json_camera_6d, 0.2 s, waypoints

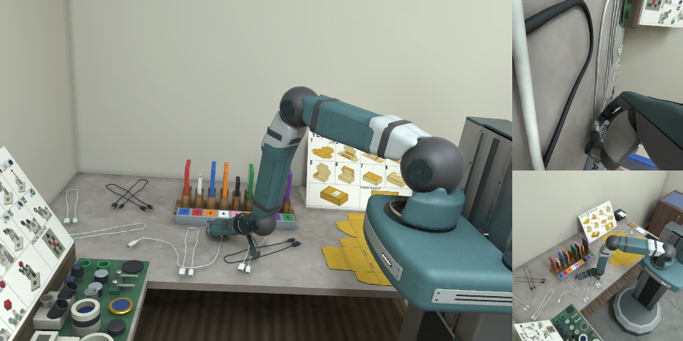R -110 202 1389, -8 26 96, -99 -12 -5, 4, tips 18 33 106, 18 59 109, 6 45 63. Base. Camera 707, 10 -93 -37
{"arm": {"position": [-0.110, 0.202, 1.389], "rotation": [-0.103, 0.957, -0.271, -0.992, -0.120, -0.046], "gripper": 0.004, "thumb": [0.018, 0.033, 0.106], "index": [0.018, 0.059, 0.109], "middle": [0.006, 0.045, 0.063]}, "base": [0.000, 0.000, 0.000]}

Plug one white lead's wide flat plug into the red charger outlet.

{"arm": {"position": [-0.109, 0.195, 1.387], "rotation": [-0.104, 0.952, -0.289, -0.992, -0.120, -0.036], "gripper": 0.000, "thumb": [0.021, 0.060, 0.088], "index": [0.024, 0.033, 0.088], "middle": [0.006, 0.045, 0.063]}, "base": [0.000, 0.000, 0.000]}
